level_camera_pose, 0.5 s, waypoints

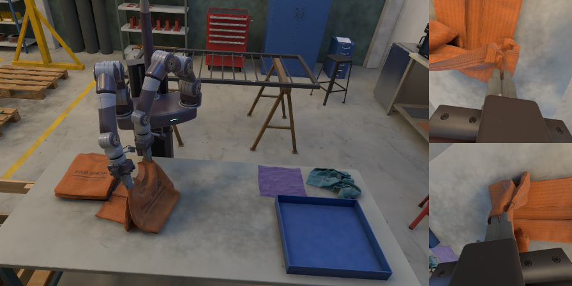R -320 879 883, 27 95 -15, -93 30 23, 2. L -280 886 1084, 7 100 -2, 27 0 96, 4. Base. Camera 1952, 3 58 81, 100 -5 0
R420720471527595485407530523002 L430722521507600498527500596004 B500500500

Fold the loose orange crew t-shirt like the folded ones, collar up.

R406736474521597488406523524005 L417738525504600498526501596006
